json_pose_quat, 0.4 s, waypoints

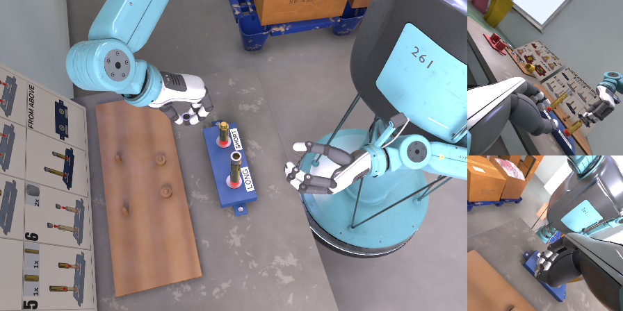R 510 -268 106, 1 1 -100, -92 40 -1, 10, tips 15 34 124, 24 60 126, 6 58 125. L 399 -86 62, 43 -90 0, -90 -43 0, 31, tips 15 -24 125, 21 -70 125, 4 -70 125. Base. Camera 722 67 720, -32 -32 -89, -74 68 3
{"right": {"position": [0.510, -0.268, 0.106], "rotation": [0.005, -0.548, 0.837, 0.000], "gripper": 0.010, "thumb": [0.015, 0.034, 0.124], "index": [0.024, 0.060, 0.126], "middle": [0.006, 0.058, 0.125]}, "left": {"position": [0.399, -0.086, 0.062], "rotation": [0.379, 0.597, -0.378, 0.598], "gripper": 0.031, "thumb": [0.015, -0.024, 0.125], "index": [0.021, -0.070, 0.125], "middle": [0.004, -0.070, 0.125]}, "base": [0.000, 0.000, 0.000]}

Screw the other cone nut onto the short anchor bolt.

{"right": {"position": [0.474, -0.230, 0.129], "rotation": [0.001, -0.790, 0.614, 0.001], "gripper": 0.000, "thumb": [0.016, 0.043, 0.121], "index": [0.023, 0.054, 0.124], "middle": [0.006, 0.056, 0.124]}, "left": {"position": [0.399, -0.086, 0.063], "gripper": 0.030}}
